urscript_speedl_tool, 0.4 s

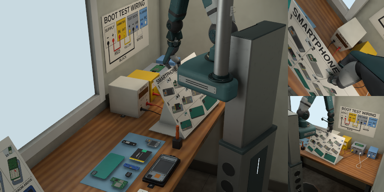R 144 702 1652, 54 83 -17, -77 56 30, 1, tips 18 35 125, 21 51 126, 4 50 124. Base. Camera 1755, -2 45 89, 100 4 0

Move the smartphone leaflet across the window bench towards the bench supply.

speedl(in_tool([0.000, 0.000, 0.000, 0.00, 0.00, 0.00]), a=5)
rq_move(183)
set_thumb([-0.007, -0.031, -0.003])
set_index([-0.001, 0.027, -0.001])
set_middle([0.000, 0.029, 0.002])
set_base([0.000, 0.000, 0.000])
